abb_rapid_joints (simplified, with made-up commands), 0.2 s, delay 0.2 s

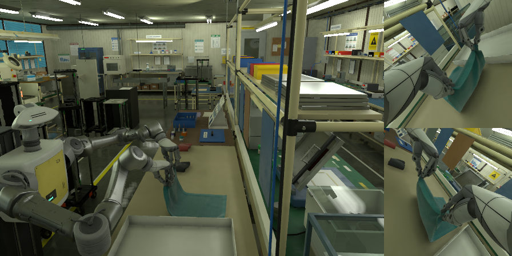R joints 71 36 -55 122 43 -75 55, 610 68 977, 22 18 -96, 73 62 28, 0, tips 18 45 135, 28 59 136, 6 50 132, -11 51 131. L joints 41 75 -23 127 77 -57 20, 611 261 976, 22 -18 -96, -74 61 -28, 0, tips 17 -40 135, 25 -53 135, 7 -56 135, -11 -51 132. Torso joints 573. Base. Camera 817 -1100 1560, -7 96 -27, 100 7 -1
T_ROB_R: MoveAbsJ [71.4,36.3,-54.6,121.9,43.4,-74.5,55.1], v10, fine, tool0;
T_ROB_R: g_MoveTo 0.0;
T_ROB_R: Set_thumb [17.5,44.6,134.5];
T_ROB_R: Set_index [28.3,58.7,136.4];
T_ROB_R: Set_middle [5.5,50.1,131.8];
T_ROB_R: Set_ring [-11.3,51.3,131.2];
T_ROB_L: MoveAbsJ [41.5,75.3,-23.5,127.2,76.6,-56.6,20.3], v10, fine, tool0;
T_ROB_L: g_MoveTo 0.0;
T_ROB_L: Set_thumb [16.8,-40.4,135.4];
T_ROB_L: Set_index [25.4,-52.8,135.3];
T_ROB_L: Set_middle [6.7,-55.8,135.2];
T_ROB_L: Set_ring [-11.3,-51.1,131.6];
Set_torso [572.9];
Set_base [0.0,0.0,0.0];

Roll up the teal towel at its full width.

T_ROB_R: MoveAbsJ [68.9,34.4,-59.2,127.8,43.7,-81.8,59.9], v300, fine, tool0;
T_ROB_R: Set_thumb [21.9,78.4,116.9];
T_ROB_R: Set_index [20.2,36.8,126.1];
T_ROB_R: Set_middle [6.3,46.8,129.8];
T_ROB_R: Set_ring [-11.3,51.4,131.0];
T_ROB_L: MoveAbsJ [35.5,78.2,-25.6,135.0,73.8,-58.9,24.4], v300, fine, tool0;
T_ROB_L: Set_thumb [22.2,-78.4,116.8];
T_ROB_L: Set_index [19.2,-32.7,125.5];
T_ROB_L: Set_middle [5.9,-44.7,129.4];
Set_base [0.1,-0.1,0.0];
